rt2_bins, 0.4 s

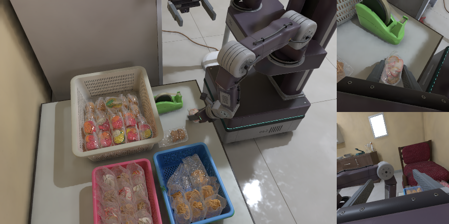R 398 107 508, -11 99 -7, 99 11 1, 110. L 376 143 20, 29 -56 -78, -89 -46 0, 46. Camera 676 904 1025, -14 -62 -77, -98 22 0

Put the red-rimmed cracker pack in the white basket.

0 128 128 128 128 128 128 0 135 126 166 128 128 128 149
